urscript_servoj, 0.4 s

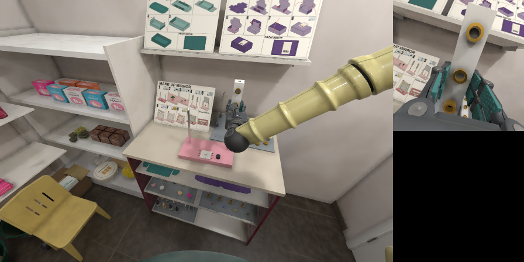R joints 132 28 36 132 11 88 135, 760 -140 321, 99 -12 0, -12 -99 0, 41. Torso joints 676. Base. Camera 135 4 676, 78 4 -63, 5 -100 0
servoj([2.3036, 0.4902, 0.6242, 2.3026, 0.1946, 1.5318, 2.3575])
rq_move(163)
set_torso([0.676])
set_base([0.000, 0.000, 0.0000])

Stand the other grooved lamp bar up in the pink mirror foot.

servoj([2.1554, 0.4447, 0.5786, 2.2716, 0.0920, 1.6268, 2.4313])
rq_move(253)
set_base([0.000, 0.000, -0.0002])
